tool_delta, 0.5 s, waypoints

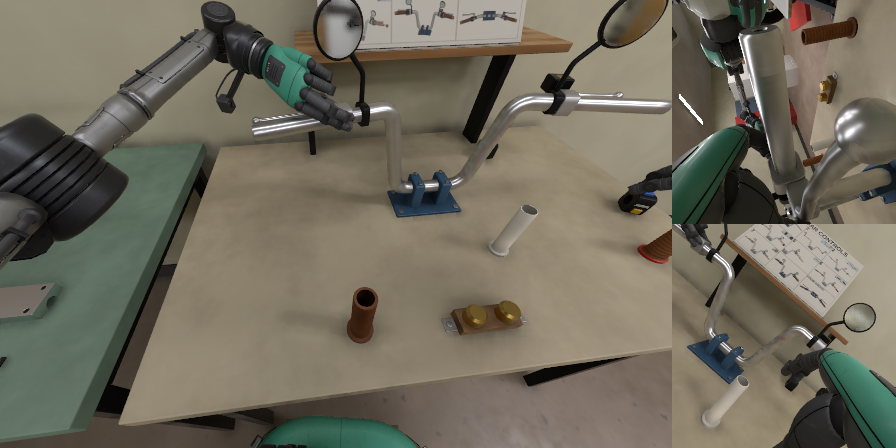R 431 240 213, -14 89 44, -28 -46 84, 93, tips 15 -7 125, 24 100 125, 6 101 125, -10 40 66, -21 39 60. L -1 195 453, 83 49 26, -32 4 95, 71, tips 16 -7 125, 23 -95 127, 7 -91 126, -10 -43 56, -22 -42 51. Base. Head 3 37. Camera 456, -1 74 67, 100 1 0

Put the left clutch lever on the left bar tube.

R500500500t500500500i500500500m500501500r500500499l500500500 L496500504500500500482t501454488i499518501m499529494r500500500l500500500 B500500500 E499500
